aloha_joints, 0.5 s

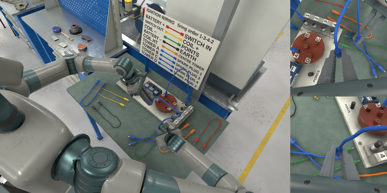R joints 60 73 -103 127 32 -21 29, 478 -253 80, 45 55 -71, 79 -62 2, 14. L joints 65 13 -72 106 65 -76 10, 542 -155 209, 10 -52 -85, -97 -24 4, 14. Torso joints 855. Base. Camera 31 -410 1005, 53 30 -80, 49 -87 1
[1.134, 0.222, -1.252, 1.846, 1.139, -1.318, 0.175, 0.11, 1.055, 1.283, -1.793, 2.215, 0.553, -0.373, 0.507, 0.11, 0.855, 0.000, 0.000, 0.000]

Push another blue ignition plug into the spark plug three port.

[1.114, 0.080, -1.299, 1.715, 0.802, -1.389, 0.571, 0.00, 1.500, 1.231, -2.136, 2.091, 1.178, -0.267, -0.004, 0.00, 0.854, 0.000, 0.000, 0.000]
